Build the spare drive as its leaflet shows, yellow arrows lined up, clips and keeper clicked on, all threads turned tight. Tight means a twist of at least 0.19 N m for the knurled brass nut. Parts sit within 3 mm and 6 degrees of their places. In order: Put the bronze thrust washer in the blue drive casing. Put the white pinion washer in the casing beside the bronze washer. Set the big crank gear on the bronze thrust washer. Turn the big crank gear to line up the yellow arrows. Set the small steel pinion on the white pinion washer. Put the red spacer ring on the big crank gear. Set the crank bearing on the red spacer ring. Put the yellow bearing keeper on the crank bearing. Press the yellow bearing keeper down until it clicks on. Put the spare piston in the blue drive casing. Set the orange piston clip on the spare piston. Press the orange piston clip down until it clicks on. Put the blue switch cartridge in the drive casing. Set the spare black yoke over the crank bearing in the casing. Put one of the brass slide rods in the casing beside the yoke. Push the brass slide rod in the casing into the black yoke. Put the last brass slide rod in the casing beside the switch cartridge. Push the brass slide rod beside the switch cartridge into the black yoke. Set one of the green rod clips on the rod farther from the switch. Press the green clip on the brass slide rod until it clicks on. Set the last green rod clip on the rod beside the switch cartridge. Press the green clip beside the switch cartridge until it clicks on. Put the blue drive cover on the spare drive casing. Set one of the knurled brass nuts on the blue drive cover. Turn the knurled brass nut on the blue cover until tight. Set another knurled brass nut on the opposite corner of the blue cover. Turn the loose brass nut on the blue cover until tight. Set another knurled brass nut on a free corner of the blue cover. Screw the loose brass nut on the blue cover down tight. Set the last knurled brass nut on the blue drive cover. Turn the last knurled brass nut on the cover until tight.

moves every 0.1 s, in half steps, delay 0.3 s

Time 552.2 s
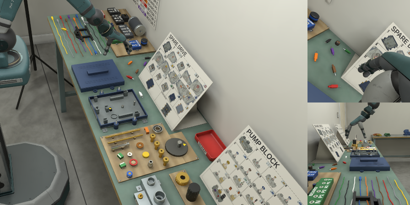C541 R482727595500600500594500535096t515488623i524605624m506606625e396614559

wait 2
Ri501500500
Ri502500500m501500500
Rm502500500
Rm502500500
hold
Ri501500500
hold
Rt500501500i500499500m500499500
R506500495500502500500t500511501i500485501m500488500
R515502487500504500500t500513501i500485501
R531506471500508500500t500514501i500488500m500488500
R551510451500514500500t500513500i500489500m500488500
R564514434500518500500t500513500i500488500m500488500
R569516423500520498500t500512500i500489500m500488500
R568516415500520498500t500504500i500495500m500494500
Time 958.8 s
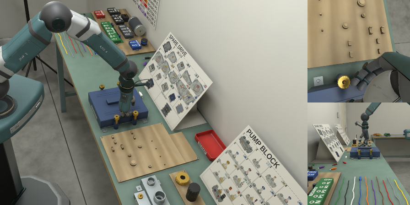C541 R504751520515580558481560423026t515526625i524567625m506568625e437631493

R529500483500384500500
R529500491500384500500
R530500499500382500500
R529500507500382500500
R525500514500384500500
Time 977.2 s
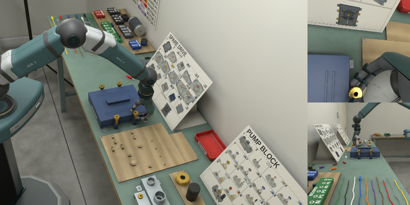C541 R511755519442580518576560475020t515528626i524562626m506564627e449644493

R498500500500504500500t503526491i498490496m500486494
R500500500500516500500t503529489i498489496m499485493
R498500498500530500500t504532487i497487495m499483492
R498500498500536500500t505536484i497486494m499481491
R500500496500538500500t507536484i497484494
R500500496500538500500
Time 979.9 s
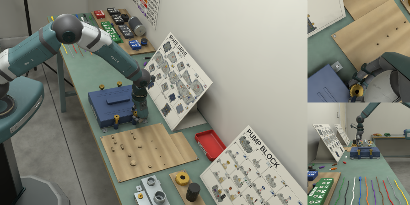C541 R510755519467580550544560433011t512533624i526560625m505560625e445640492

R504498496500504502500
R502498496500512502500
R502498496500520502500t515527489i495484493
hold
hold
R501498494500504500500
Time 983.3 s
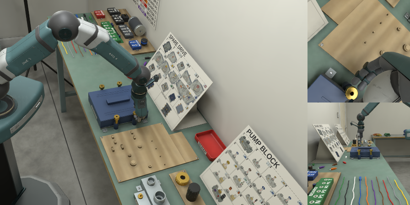C541 R511749517479580556528560425028t515525625i524569625m506569625e442636490

R417446478500502502500
R415454476
R421460475
R430464479
R448474485
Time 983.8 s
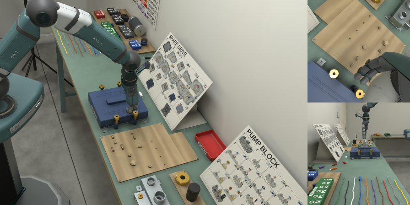C541 R498731514480580557528560425058t515511625i524584625m506584625e426621486

R469486491
R488494497
hold
hold
R500500500500500500500
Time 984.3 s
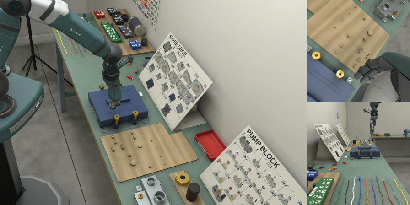C541 R483723509480580557528560425060t515509625i524584625m506585625e411613482

hold
hold
hold
hold
hold
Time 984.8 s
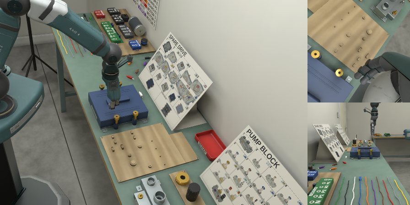C541 R482723509479580557527560425060t515509625i524584625m506585625e411613482

hold
hold
hold
hold
hold
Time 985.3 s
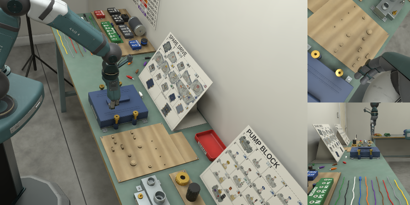C541 R482723509479580557527560425060t515509625i524584625m506585625e411613482

done
